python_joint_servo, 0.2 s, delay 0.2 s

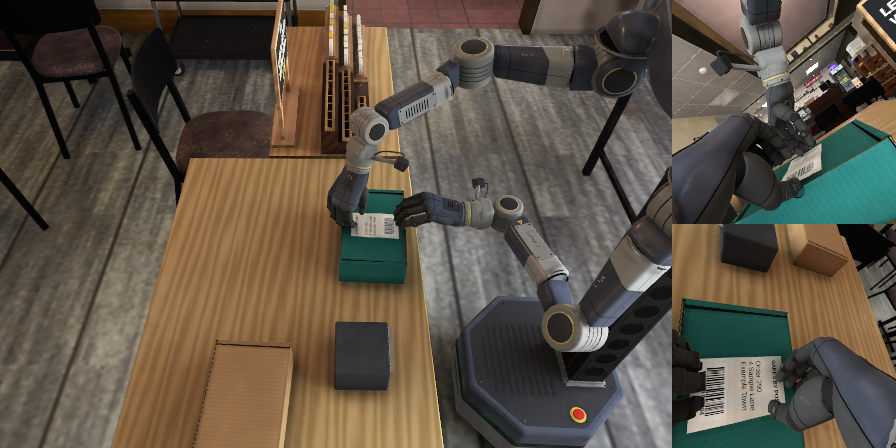R joints 8 82 -95 41 100 -60 -24, 627 -28 894, -16 -17 -97, 56 80 -24, 23, tips 15 27 125, 21 65 125, 4 66 125, -12 67 122, -28 69 109. L joints 22 26 -94 90 -63 -72 92, 517 -21 902, 78 1 -63, -63 -1 -78, 24, tips 15 -25 124, 21 -64 125, 4 -64 125, -12 -64 122, -27 -66 109. Torso joints 586. Base. Camera 640 806 1843, 3 -65 -76, -100 -5 0
right.servo_j([0.142, 1.436, -1.652, 0.722, 1.737, -1.050, -0.422])
right.gripper.move(0.023)
right.move_thumb(0.015, 0.027, 0.125)
right.move_index(0.021, 0.065, 0.125)
right.move_middle(0.004, 0.066, 0.125)
right.move_ring(-0.012, 0.067, 0.122)
right.move_little(-0.028, 0.069, 0.109)
left.servo_j([0.386, 0.451, -1.642, 1.563, -1.102, -1.261, 1.607])
left.gripper.move(0.024)
left.move_thumb(0.015, -0.025, 0.124)
left.move_index(0.021, -0.064, 0.125)
left.move_middle(0.004, -0.064, 0.125)
left.move_ring(-0.012, -0.064, 0.122)
left.move_little(-0.027, -0.066, 0.109)
torso.move(0.586)
base.move(0.000, 0.000, 0.000)

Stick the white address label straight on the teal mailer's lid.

right.servo_j([0.158, 1.440, -1.650, 0.751, 1.729, -1.051, -0.406])
right.gripper.move(0.029)
right.move_thumb(0.015, 0.028, 0.125)
right.move_index(0.021, 0.073, 0.127)
right.move_middle(0.004, 0.071, 0.127)
left.servo_j([0.563, 0.403, -1.805, 1.715, -1.118, -1.298, 1.519])
left.gripper.move(0.030)
left.move_thumb(0.015, -0.024, 0.124)
left.move_index(0.021, -0.069, 0.125)
left.move_middle(0.004, -0.070, 0.125)
left.move_ring(-0.012, -0.069, 0.122)
left.move_little(-0.027, -0.072, 0.109)
